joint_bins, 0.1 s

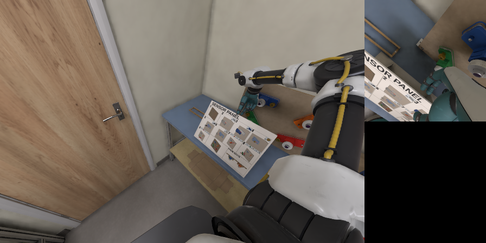R joints -30 115 78 114 -62 68, 386 -618 1105, -11 49 -86, 22 -84 -50, 42, tips 15 18 124, 24 75 126, 6 75 125, -10 40 64, -21 39 58. Torso joints 434. Base. Head -30 42. Camera 65 -49 1544, 64 -37 -67, -50 -87 0

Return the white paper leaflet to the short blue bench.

130 128 128 127 126 128 112 128 128 128 128 128 128 128 128 128 128 128 129 128 128 128 128 128 128 128 128 128
